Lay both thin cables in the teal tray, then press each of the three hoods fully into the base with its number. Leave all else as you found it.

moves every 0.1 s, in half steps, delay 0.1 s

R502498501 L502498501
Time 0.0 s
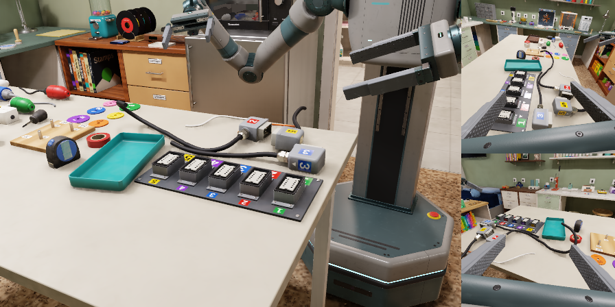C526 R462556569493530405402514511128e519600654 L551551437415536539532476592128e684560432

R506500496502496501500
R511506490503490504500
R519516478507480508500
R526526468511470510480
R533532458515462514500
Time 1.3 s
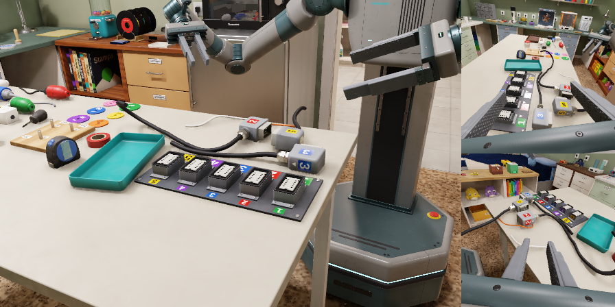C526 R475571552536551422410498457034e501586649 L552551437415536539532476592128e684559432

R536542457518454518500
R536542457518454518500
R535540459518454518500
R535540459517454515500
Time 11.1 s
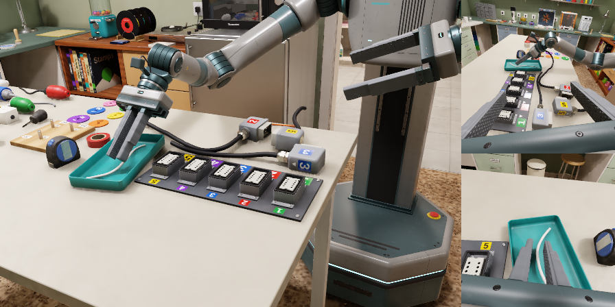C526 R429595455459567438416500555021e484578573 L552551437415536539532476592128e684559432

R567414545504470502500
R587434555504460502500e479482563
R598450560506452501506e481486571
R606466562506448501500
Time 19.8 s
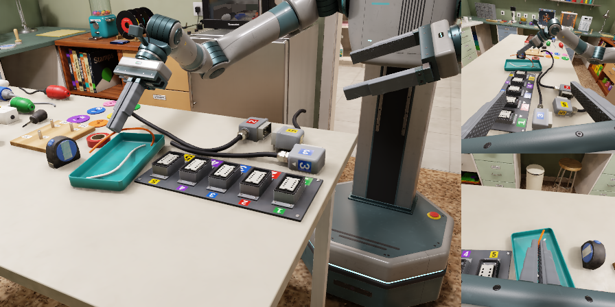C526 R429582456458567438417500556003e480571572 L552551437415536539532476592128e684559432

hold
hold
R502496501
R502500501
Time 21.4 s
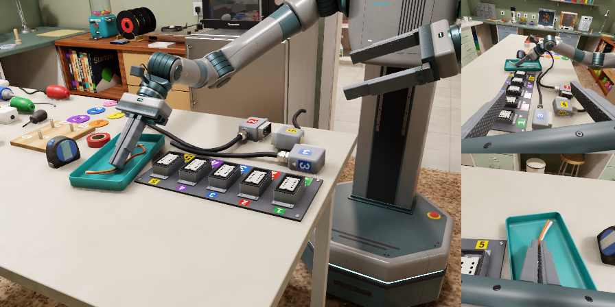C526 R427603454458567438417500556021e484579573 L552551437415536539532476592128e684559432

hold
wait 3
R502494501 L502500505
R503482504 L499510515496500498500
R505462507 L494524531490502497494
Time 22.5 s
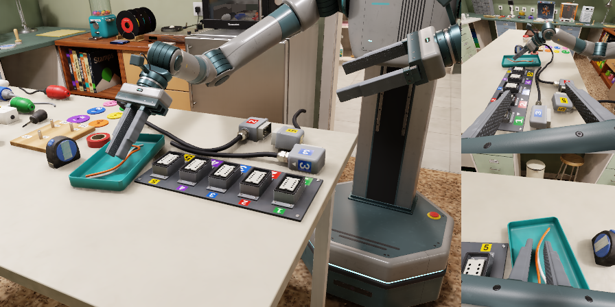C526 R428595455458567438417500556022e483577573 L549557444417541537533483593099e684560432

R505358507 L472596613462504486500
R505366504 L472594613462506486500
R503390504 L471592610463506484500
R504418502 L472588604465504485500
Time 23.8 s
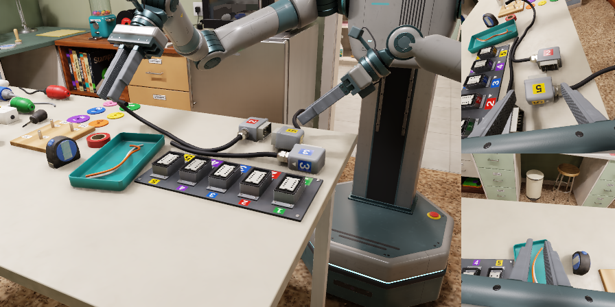C526 R429563456458567438417500556022e478562567 L539587478427566519537515592090e664564434

hold
L504496502
R504494502
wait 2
R502496501
hold
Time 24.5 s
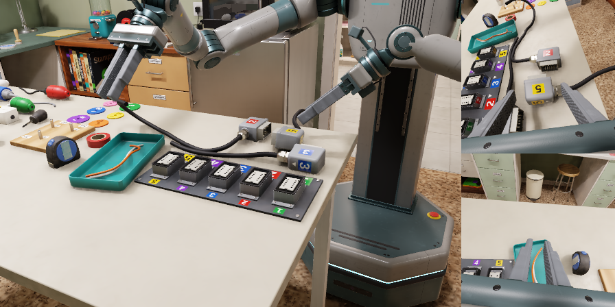C526 R429563456458567438417500556022e478561567 L540587478427566519537515592090e665564434

hold
L484516506
L463534511498500499500
L443552517
L439556517
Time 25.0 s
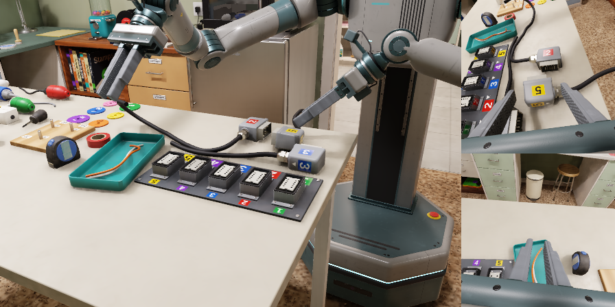C526 R429563456458567438417500556022e478561567 L535591479427566518537515592090e660567436

L448548515500500500500
L463534511
L480518506
hold
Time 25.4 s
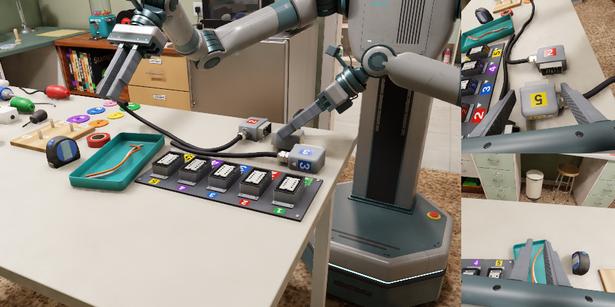C526 R429563456458567438417500556022e478561567 L528598481428566519537515592090e654571439

hold
hold
L502500501500500500460
L502500501500500500460
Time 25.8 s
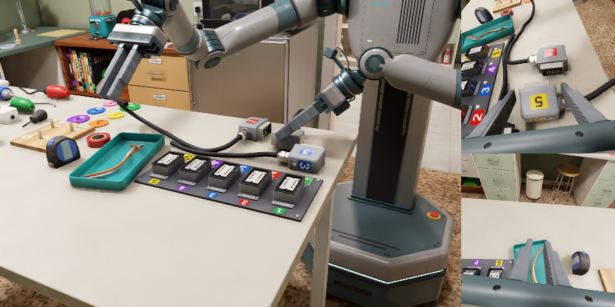C526 R429563456458567438417500556022e478561567 L527598481427566518537515592088e653571439

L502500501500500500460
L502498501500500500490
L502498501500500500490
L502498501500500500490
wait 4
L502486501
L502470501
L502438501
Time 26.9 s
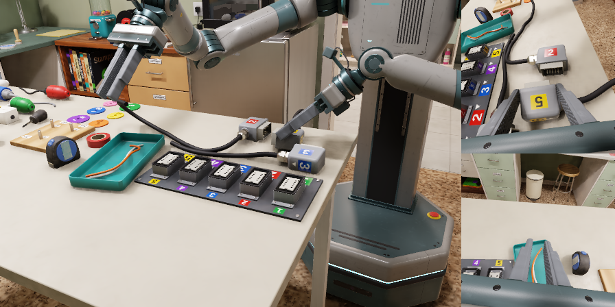C526 R429563456458567438417500556022e478561567 L527598481428567518537515592072e653571439

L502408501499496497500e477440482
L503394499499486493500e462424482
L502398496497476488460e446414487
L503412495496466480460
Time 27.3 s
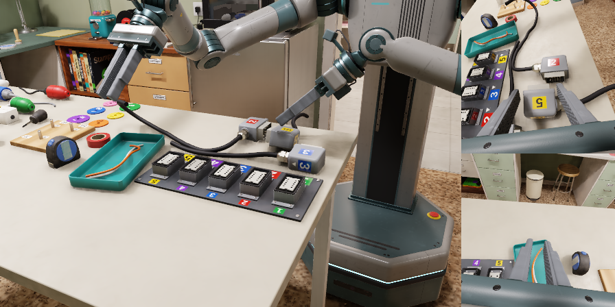C526 R429563456458567438417500556022e478561567 L527585481428568515534515593073e648560436

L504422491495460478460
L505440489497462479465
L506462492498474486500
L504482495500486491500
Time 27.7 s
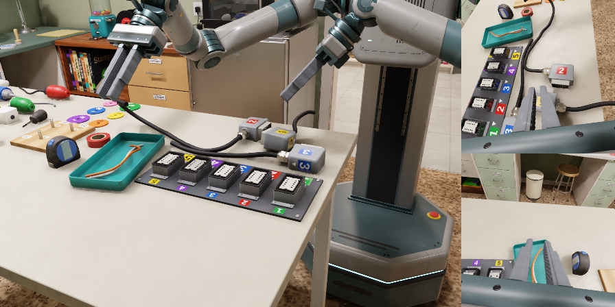C526 R428563456458567438417500556022e478561567 L527573480435576501516513598000e638548436

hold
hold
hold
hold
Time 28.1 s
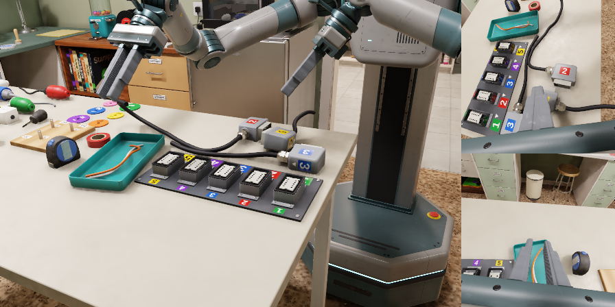C526 R429563456458567438417500556022e478561567 L527572479437578498513513598000e637547437

L504504500501504503500
L508510497500510504523
L512522494503520508500
L515532492503528512540
L519544489504538515540
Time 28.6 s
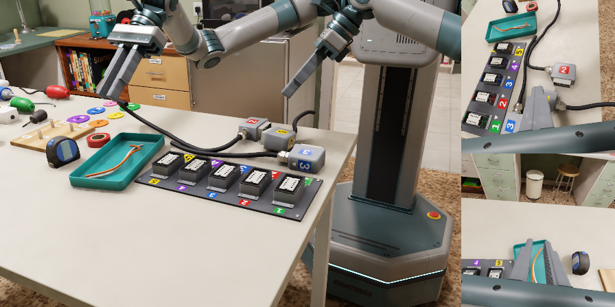C526 R429563456458567438417500556022e478561567 L528574479435576503519513597000e642551435

L521552488505542518540
L521550488505544518540
L522546491503540517540
L518536491502532514540
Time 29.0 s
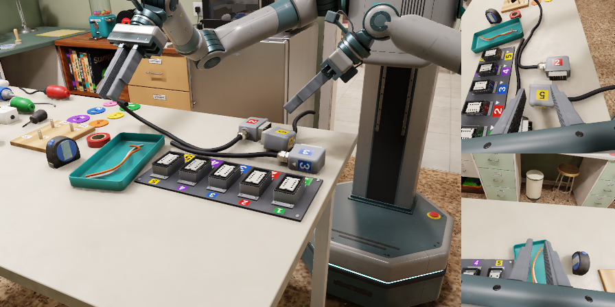C526 R429563456458567438417500556022e478561567 L531581477432571517537513592049e652558434

L514526494502522510500
L509514495501514507500
hold
hold
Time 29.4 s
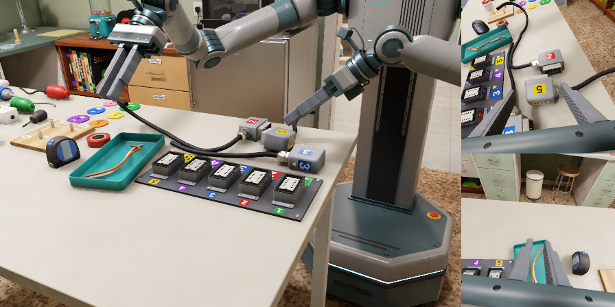C526 R429563456458567438417500556022e478561567 L533587476431566529550515585089e659563435

L502498501500500500500
hold
hold
L485516508
L467534517
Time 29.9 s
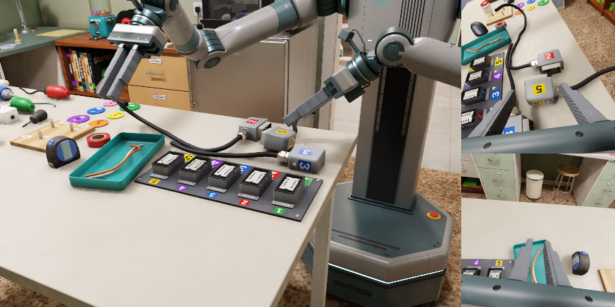C526 R429563456458567438417500556022e478561567 L533587476431566529550515585089e659563435

L448552526
L442556528
L451548523500500500500
L464534518
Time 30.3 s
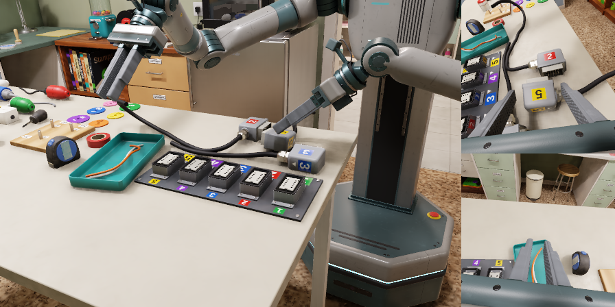C526 R428563456458567439417500556022e478561567 L525595479431566529550515585089e651568439

L481520511
hold
hold
hold
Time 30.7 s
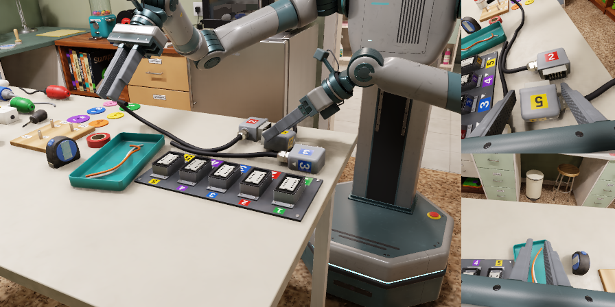C526 R429563456458567438417500556022e478561567 L521598481431566529550515585089e648570440

L501498503500500500460
L501498503500500500460
L502498501500500500460
L502498501500500500490
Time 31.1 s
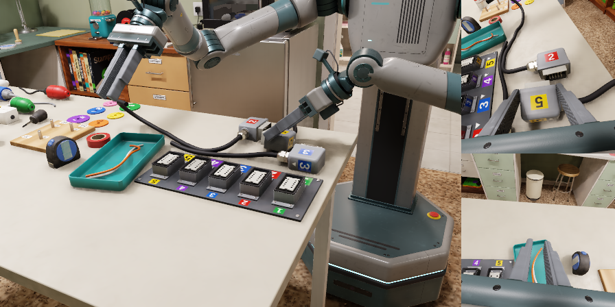C526 R429563456458567438417500556022e478561567 L521599481431566530551514585072e648570440

L502498501500500500490
L502498501500500500490
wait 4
L502486501
L502472501
L502440501500498500500
L503414499501496498500
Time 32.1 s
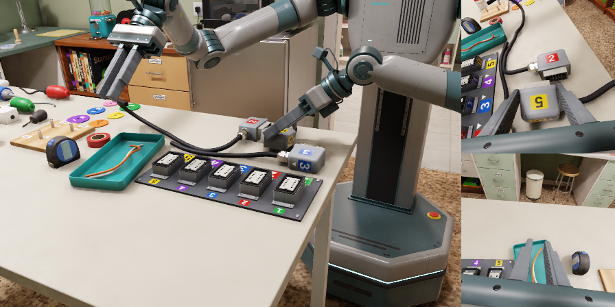C526 R428563456458567438417500556022e478561567 L521595481431566529550515585072e647568439

L504398497498488495500
L504396495496478489500
L505406494494468484500
L505418494494460480500e447410495
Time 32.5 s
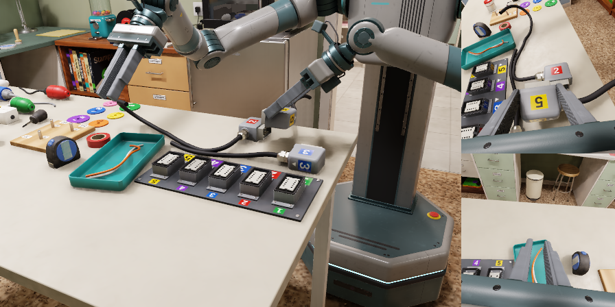C526 R429563456458567438417500556022e478561567 L521580480432570521542514589072e643557437

L506432492493456477500e439408502
L510442489494454475500
L512452488497454474500
L513458486497454474500
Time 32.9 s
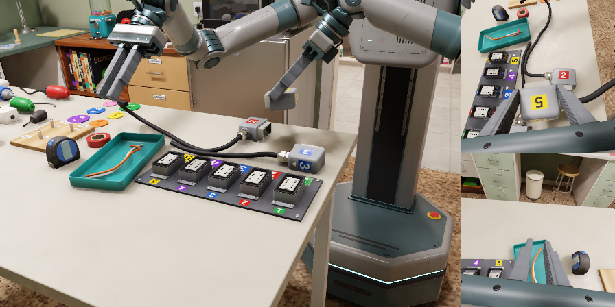C526 R428563456458567438417500556022e478561567 L522571479439579503521512597072e634543437

L513466486499452475500
L512474488501452474500
L514482489501454474500
L517488488504454473500
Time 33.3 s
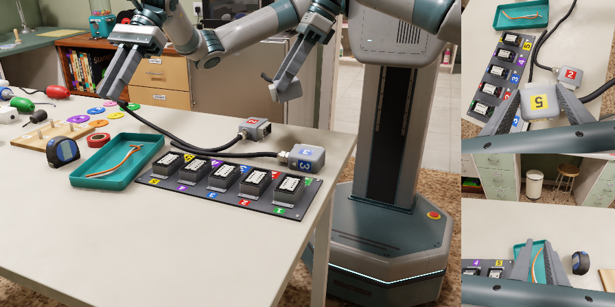C526 R429563456458567438417500556022e478561567 L523567476452587489497511599072e624533441

L519492489506454474500
L519496489508454475500
Re501500498 L519498487507454477500e460468527
L519500489509454476500e469454523
